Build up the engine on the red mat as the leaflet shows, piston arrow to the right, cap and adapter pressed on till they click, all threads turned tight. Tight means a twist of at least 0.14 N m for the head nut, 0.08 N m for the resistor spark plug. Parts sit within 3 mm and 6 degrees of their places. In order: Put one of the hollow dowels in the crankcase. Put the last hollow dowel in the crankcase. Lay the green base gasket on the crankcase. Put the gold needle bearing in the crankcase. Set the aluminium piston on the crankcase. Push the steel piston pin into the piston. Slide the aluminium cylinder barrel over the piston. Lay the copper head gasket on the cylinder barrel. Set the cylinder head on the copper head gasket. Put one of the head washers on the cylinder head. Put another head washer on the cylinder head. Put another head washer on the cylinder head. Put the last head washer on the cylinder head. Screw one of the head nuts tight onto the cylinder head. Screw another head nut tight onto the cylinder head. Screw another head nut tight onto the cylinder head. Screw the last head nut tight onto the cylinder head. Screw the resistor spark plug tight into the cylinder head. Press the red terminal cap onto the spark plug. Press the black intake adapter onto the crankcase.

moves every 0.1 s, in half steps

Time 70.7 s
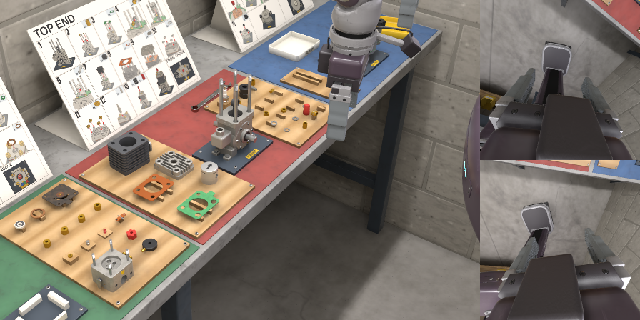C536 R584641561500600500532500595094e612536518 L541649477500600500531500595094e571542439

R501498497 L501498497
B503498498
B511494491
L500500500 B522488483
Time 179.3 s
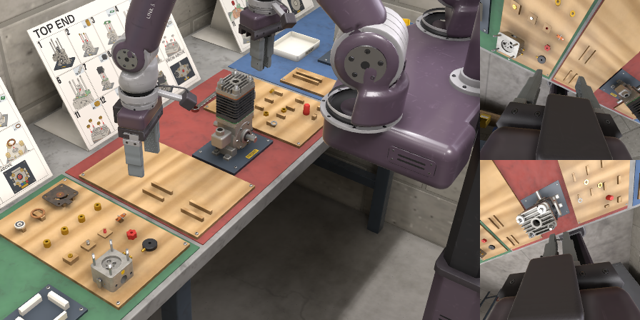C536 R514676571499600499574501568014e552560561 L455688499500600500526500596068e489570490

R565582549502478499500
R552602538502478499500
R544612534503478501500e460580546
R541618531501478502500e459588549
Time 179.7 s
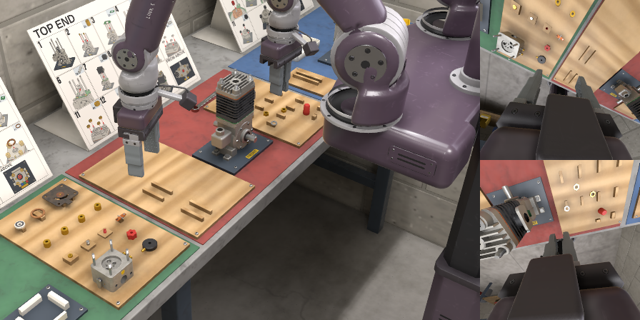C536 R524699580501600499561500579014e546573570 L455688499499600500526500596068e489570490

R539616530501478502500
R535604526501482502500
R528586518501486502500
R516562511e497560514 Le497502502
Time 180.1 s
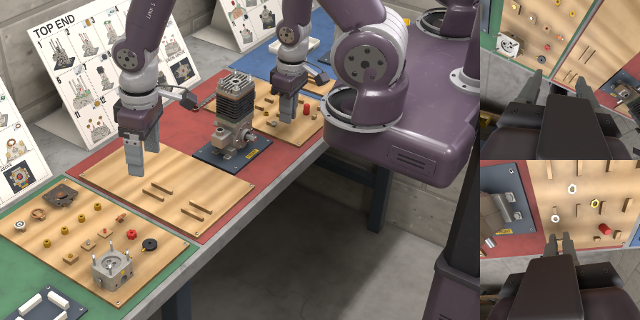C536 R531720585501600499551500586014e541592579 L455688499499600500526500596068e489570489

R508540502e499538506
R504520500e502524499 Le498502501
R500510500e503512498 Le497500502
R502506499e502508499
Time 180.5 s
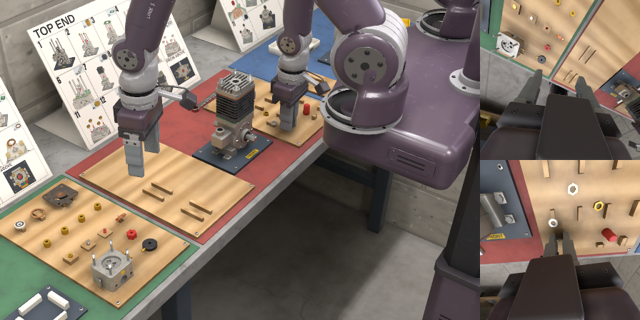C536 R531724585500600500551500586014e542598579 L455688499500600500526500596068e489570490

R502506499500500500510e502508496 Le497502502
Re502504499
hold
hold
hold
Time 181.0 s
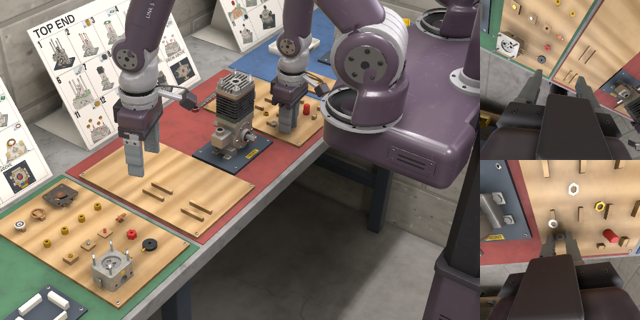C536 R531725585500600500551500586024e542599579 L455688499499600500526500596068e488569490

R503498501
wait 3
R500504500
R498508501500500500484
hold
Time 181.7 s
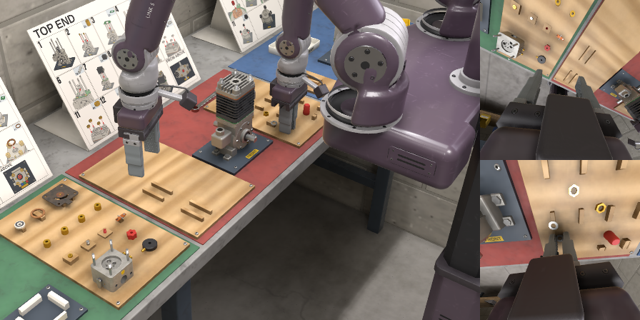C536 R530725585500600500551500586006e541600579 L455688499499600500526500596068e488569490

hold
R503502501500500500508
hold
hold
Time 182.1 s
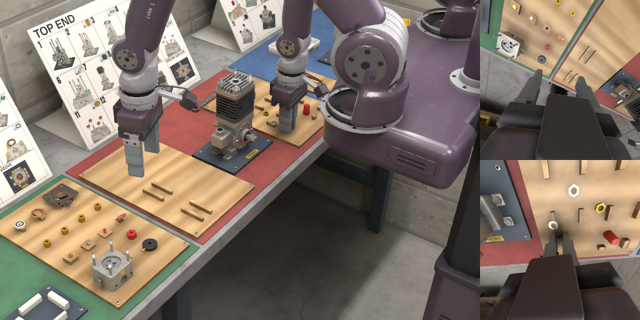C536 R530726585500600500551500586014e541599579 L455688499499600500526500596068e488569490

hold
hold
R502496499500500500510
R502492499
R498490501
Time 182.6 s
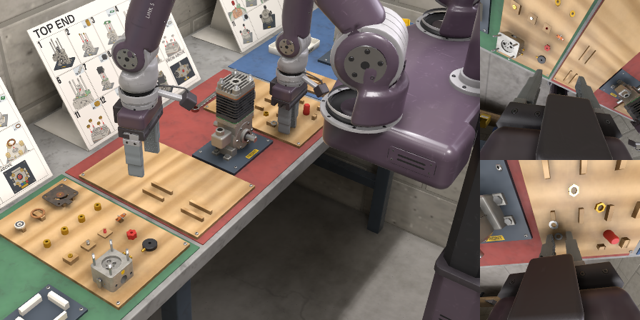C536 R530725585501600499551500586024e542599579 L455688499500600500526500596068e488569490

R496490500
hold
hold
hold
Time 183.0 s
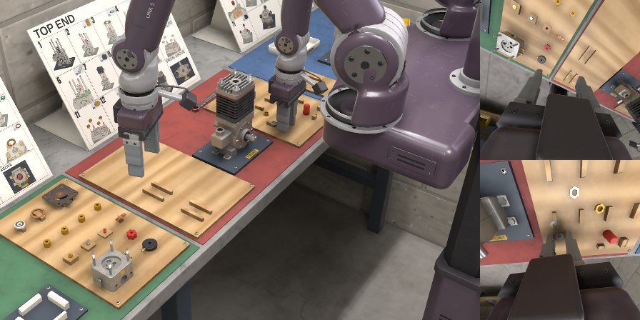C536 R529724585501600499551500586024e541598579 L455688499499600500526500596068e488569490

R500504500501500502500
R499508498
R500508500
R500506500
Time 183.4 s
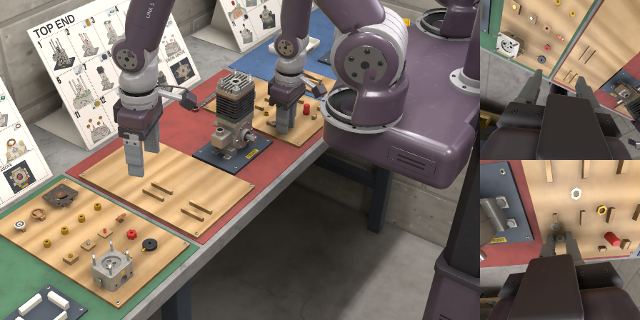C536 R529726585500600500551500586024e541599579 L455688499499600500526500596068e488569490

R502504499
hold
hold
hold
R503500501500500500484
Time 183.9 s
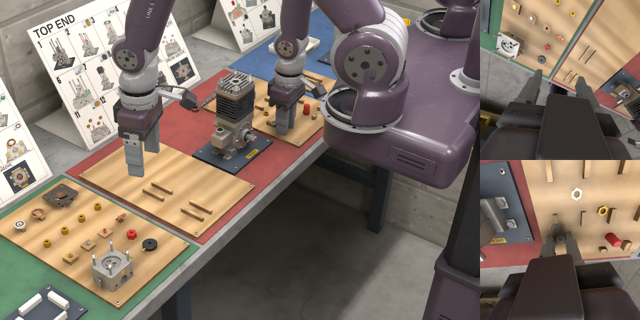C536 R529726585500600500551500586024e541600579 L455688499499600500526500596068e488569490

hold
hold
hold
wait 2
R502482499
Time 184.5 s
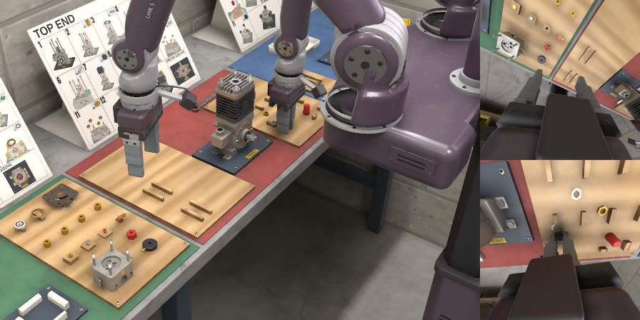C536 R529726585500600500551500586015e541600579 L455688499499600500526500596068e488569490

R502460499
R502426499
R502396499
R500376496
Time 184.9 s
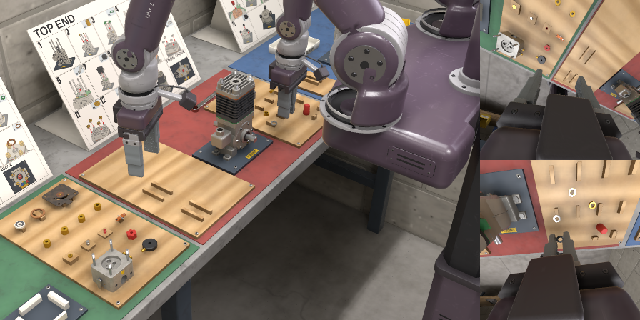C536 R529711585499600500551500586015e545586577 L455688499500600500526500596068e488569490

R493370488
R474374474
R453384458
R431404442
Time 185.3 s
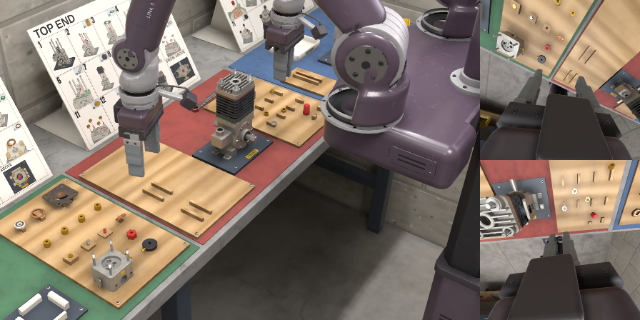C536 R523684580499600501551500586015e553565568 L455688499500600500526500596068e488569490

R415424428
R409452422
R412478425
R434502442
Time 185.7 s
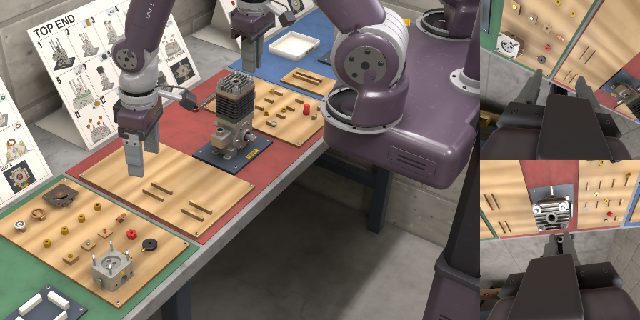C536 R504674564501600501551499586015e549563557 L455688499499600500526500596068e488569490

R458514462
R482522483
R497522495
R502514499
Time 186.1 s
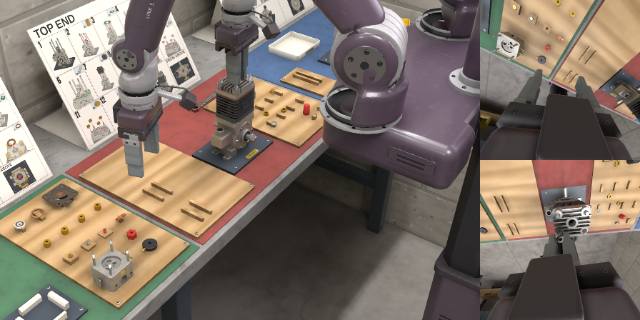C536 R499678559500600500551500586015e544568555 L455688499499600500526500596068e488569490

hold
hold
hold
R503502501
